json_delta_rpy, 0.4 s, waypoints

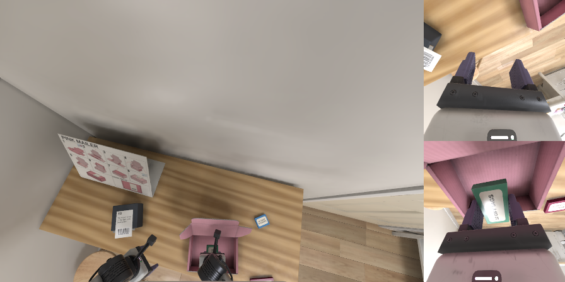R 30 -1 116, 0 0 -100, -2 -100 0, 49. L 37 247 181, -1 -21 -98, -74 -66 15, 68. Base. Head 0 69. Camera 216 0 978, 36 0 -93, 0 -100 0

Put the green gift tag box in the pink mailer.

{"right": {"position": {"x": 2.4, "y": 31.4, "z": -60.8}, "rotation": {"roll": 0.0, "pitch": 0.0, "yaw": -2.0}, "grip": 0.49}, "left": {"position": {"x": 0.4, "y": 0.1, "z": 0.0}}, "base": {"forward": 0.0, "left": -0.1, "turn_left": 0.0}, "head": {"pan": -0.1, "tilt": 0.0}}
